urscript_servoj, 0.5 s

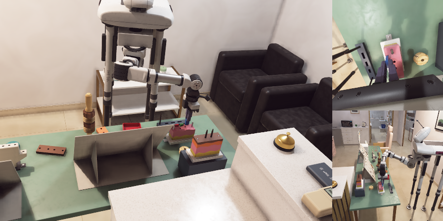R joints 16 107 -90 109 -73 85 -13, 600 298 121, -1 0 -100, 97 26 -1, 7. Torso joints 562. Base. Camera 1952 -63 1061, -82 14 -55, 9 99 12
servoj([0.2815, 1.8696, -1.5677, 1.9004, -1.2802, 1.4788, -0.2303])
rq_move(239)
set_torso([0.562])
set_base([0.000, 0.000, 0.0000])

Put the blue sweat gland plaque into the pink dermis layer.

servoj([0.2788, 1.8539, -1.5914, 1.9084, -1.3030, 1.4601, -0.2241])
rq_move(255)
